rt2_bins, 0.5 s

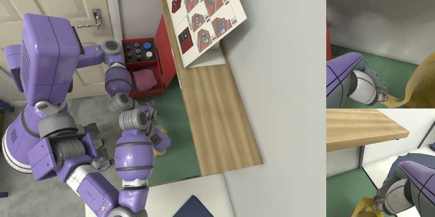R 408 -269 326, 23 18 -96, 34 -94 -9, 0, tips 17 41 125, 21 53 126, 3 48 126, -13 47 121. L 430 -161 191, 11 -59 -80, -96 -26 7, 0, tips 15 -43 124, 21 -50 126, 6 -48 124, -13 -47 121. Base. Camera 259 -389 1113, 24 28 -93, 89 -43 11

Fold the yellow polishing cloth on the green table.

0 119 132 119 140 132 183 255 128 128 128 128 128 128 128 128 128 128 128 128 127 150 139 143 146 88 255 128 128 128 128 128 128 128 128 128 128 128 128 128 128 128
